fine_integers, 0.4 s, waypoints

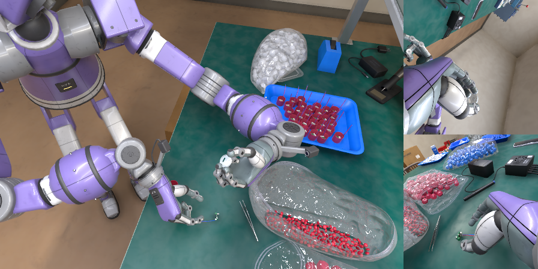R 558 166 808, 28 70 -66, 86 -49 -15, 19, tips 15 23 124, 16 71 125, 6 43 74, -10 40 66. L 582 215 1021, -12 -65 75, -29 75 60, 17, tips 14 -27 124, 24 -59 125, 7 -61 125, -10 -43 56. Camera 777 36 1453, -51 32 -80, 52 85 1
55789,16630,80814,-21670,-11633,-8560,1883,1506,2314,12429,1551,7059,12507,601,4334,7447,-1003,4041,6607,58243,21529,102137,6867,-2208,2377,1747,1399,-2750,12374,2410,-5886,12491,656,-6106,12461,-994,-4345,5579

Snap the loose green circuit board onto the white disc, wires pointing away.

56257,17758,78549,-21727,-11523,-8543,1901,1520,2273,12431,1537,6980,12506,591,4340,7464,-1003,4041,6638,59670,21736,103052,6793,-2353,2808,245,1540,-4011,12071,2308,-5566,12395,615,-5348,12119,-993,-4353,5581
